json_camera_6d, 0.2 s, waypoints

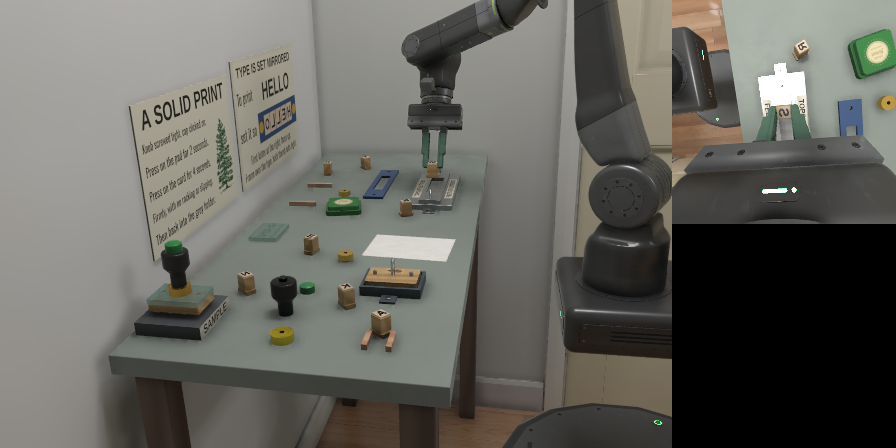R 205 -131 1402, -6 100 -4, -96 -5 28, 19. Base. Camera 441, -6 -94 -33
{"arm": {"position": [0.205, -0.131, 1.402], "rotation": [-0.280, -0.056, -0.958, -0.958, -0.048, 0.282], "gripper": 0.019}, "base": [0.000, 0.000, 0.000]}

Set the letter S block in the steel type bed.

{"arm": {"position": [0.209, -0.115, 1.412], "rotation": [-0.261, -0.050, -0.964, -0.964, -0.034, 0.263], "gripper": 0.015}, "base": [0.000, 0.000, 0.000]}
